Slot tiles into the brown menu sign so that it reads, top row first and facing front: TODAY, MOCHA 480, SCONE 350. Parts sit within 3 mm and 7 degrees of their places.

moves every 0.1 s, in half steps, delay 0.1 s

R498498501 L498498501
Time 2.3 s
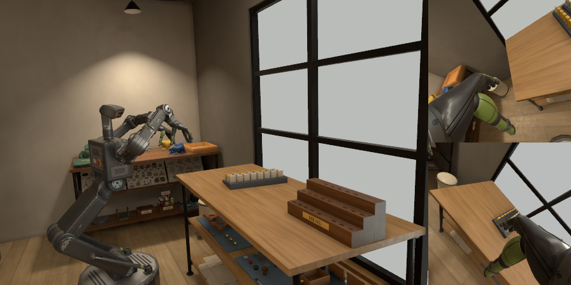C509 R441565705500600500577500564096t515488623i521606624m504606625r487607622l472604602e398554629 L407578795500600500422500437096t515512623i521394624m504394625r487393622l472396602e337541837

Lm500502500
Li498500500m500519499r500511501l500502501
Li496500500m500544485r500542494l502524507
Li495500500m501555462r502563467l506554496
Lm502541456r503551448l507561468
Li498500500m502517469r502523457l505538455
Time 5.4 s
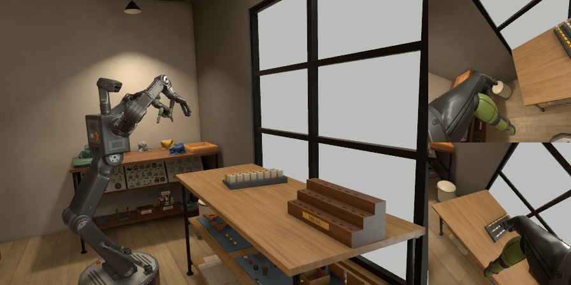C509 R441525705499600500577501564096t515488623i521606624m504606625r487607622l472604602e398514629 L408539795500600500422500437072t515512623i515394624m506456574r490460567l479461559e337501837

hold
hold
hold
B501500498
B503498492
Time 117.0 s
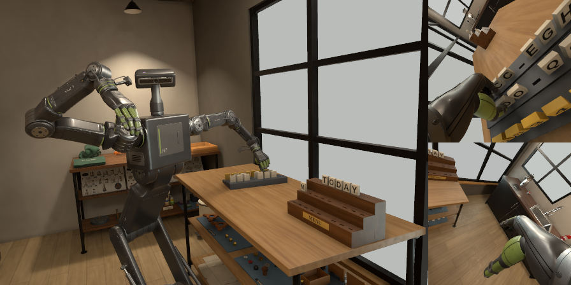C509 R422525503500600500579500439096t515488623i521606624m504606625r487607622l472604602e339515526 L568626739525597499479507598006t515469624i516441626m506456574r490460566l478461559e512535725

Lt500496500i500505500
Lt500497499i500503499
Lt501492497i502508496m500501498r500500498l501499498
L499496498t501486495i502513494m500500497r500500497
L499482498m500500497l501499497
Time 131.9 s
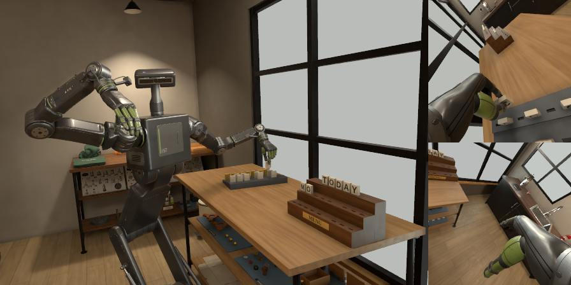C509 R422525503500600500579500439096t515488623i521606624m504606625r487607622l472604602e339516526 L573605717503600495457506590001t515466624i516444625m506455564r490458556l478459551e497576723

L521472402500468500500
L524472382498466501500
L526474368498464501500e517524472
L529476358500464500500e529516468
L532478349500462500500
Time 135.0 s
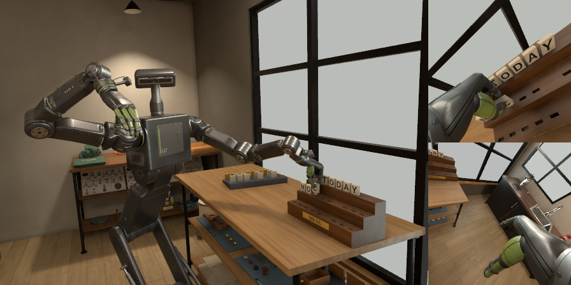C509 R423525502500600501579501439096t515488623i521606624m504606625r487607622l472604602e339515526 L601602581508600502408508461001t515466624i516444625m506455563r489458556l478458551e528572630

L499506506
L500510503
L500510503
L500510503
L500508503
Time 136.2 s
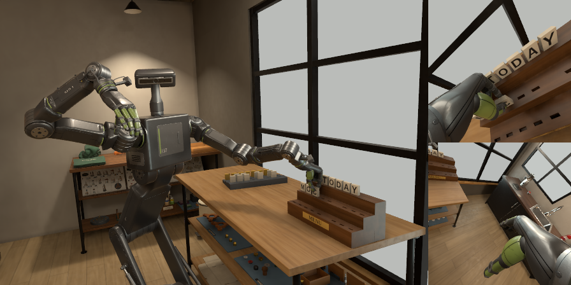C509 R422525502500600501579501439096t515488623i521606624m504606625r487607622l472604602e339515526 L601607581509600503409510459001t515466624i516444625m506455563r489458556l478458551e527574630

L499500506t503487496r500499500
hold
hold
Lt502488497i502512496
L498500504500502500500t501495498i501505498
Lt500501500i500499500
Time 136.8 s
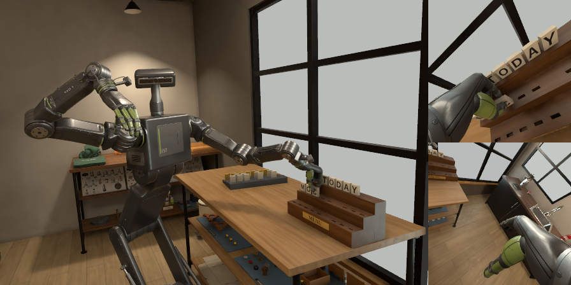C509 R422525502500600501579501439096t515488623i521606624m504606625r487607622l472604602e339515526 L601607581510600503409510459001t516465624i516444626m506455563r490457556l478458551e527574630

Lt500503500i500498500
Lt500503500i500497500
hold
L500496503i499497500m500500501
Lt500499500i499497500m500502504r500500503l500501501
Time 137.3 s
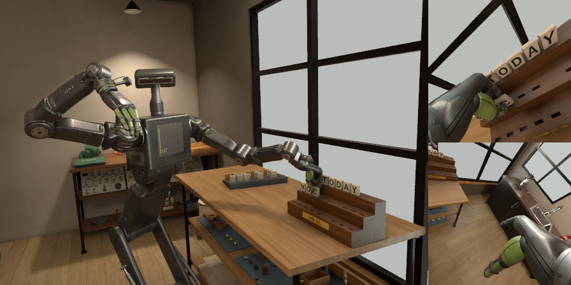C509 R423525502500600501579501439096t515488623i521606624m504606625r487607622l472604602e339515526 L601607582509600503409510460006t516469624i516440625m506455563r490457556l478458551e527575631

Lt499500501m500501507r500502506l501502505
L500490503t499508501i499491500m500500505r501504505l500501504
L500478503497498500500m500500503r500502505l501501506
L500466503497500500500m500500502r500499503
L496456505500506500500m500500502r500499503l501501504
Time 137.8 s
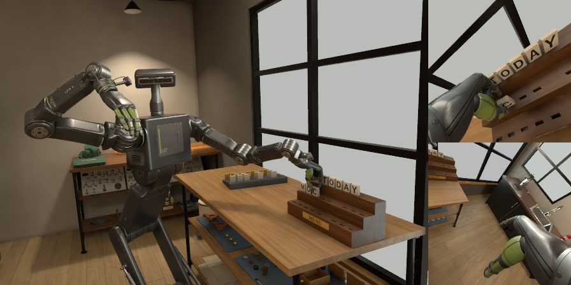C509 R423525502500600501579501439096t515488623i521606624m504606625r487607622l472604602e339515526 L601604582510600502409510459017t515475625i515431625m506457570r490460563l478460557e528574631

L494460512500512500500m500500502r500500502
L494478522500518500500m500500502
L494496535501522502500m500500502r500501501
L488500544500526503500m500500502e506526568
L480500560498528501500e505532586
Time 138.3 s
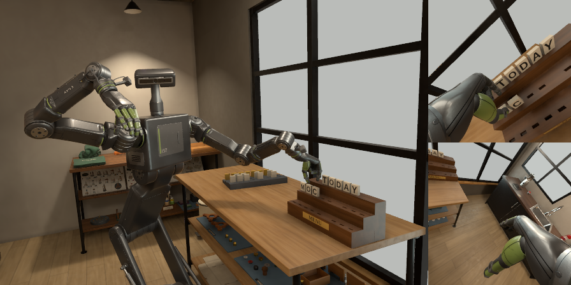C509 R422525502500600501579501439096t515488623i521606624m504606625r487607622l472604602e339515526 L599598587510600501404510474019t515477625i515429626m506457573r490460566l479461559e530576638

L472500576500528500500e498536601
L467502592501530502500
L463502610500534503500
L458504627500536503500
L453506640500536503500
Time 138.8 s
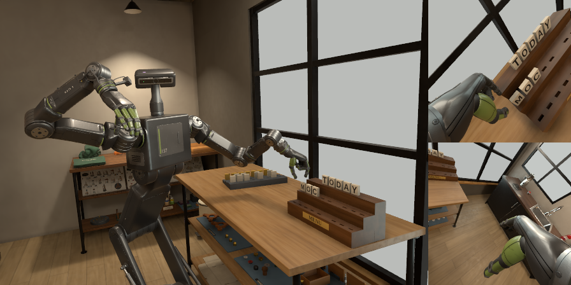C509 R422525502500600501579501439096t515488623i521606624m504606625r487607622l472604602e339515526 L591598611509600498400510503019t515477625i515429626m506457574r490460566l479461559e528585669

L453506638500534503500
L457504620498530501500
L460502607498526501500e425484606
L462504603500526503500e417500580
L464506605501526502500e410504567
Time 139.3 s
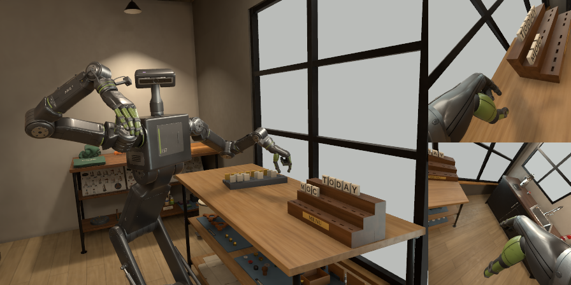C509 R422525503500600500579500439096t515488623i521606624m504606625r487607622l472604602e339515526 L579600645508600495406509532019t515477625i515429626m506457574r490460566l479461559e511581709

L464506609501526502500e410510553
L460508623501530502500e403516540
L452512643501534502500e398516531
L449514658501536502500e405510524
L446516661501538502500
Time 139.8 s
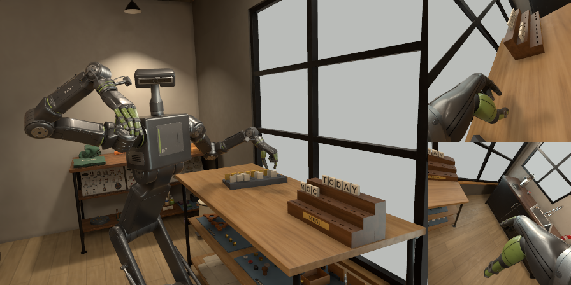C509 R422525503500600500579500439096t515488623i521606624m504606625r487607622l472604602e339515526 L567602680507600495419509558019t515477625i515429626m506457574r490460566l479461559e485584723

L448518657500538503500
L450518653500536503500
L452520643501534502500
L454522632501534502500e498464524
L459522616501532502500e511458524
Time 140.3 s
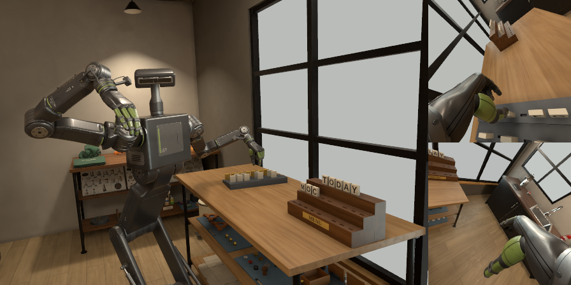C509 R422525503500600500579500439096t515488623i521606624m504606625r487607622l472604602e339515526 L553607721505600493444509582019t515477625i515429626m506457574r490460566l479461559e472582728

L466524601501530502500e522460519
L472524583502528503500
L476526565502524503500
L482526549501522502500
L485526534501520502500
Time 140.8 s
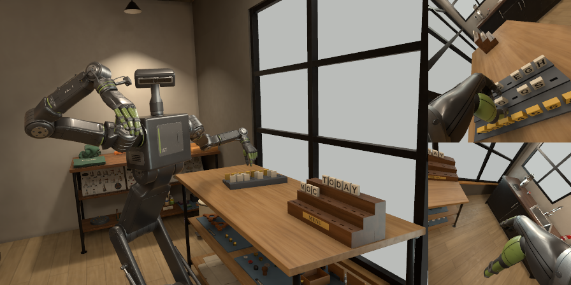C509 R422525503500600500579500439096t515488623i521606624m504606625r487607622l472604602e339515526 L545613745503600492468508594019t515477625i515429626m506457574r490460566l479461559e478571733

L491528522501514502500
L495530514501508502500
L496522508
hold
hold
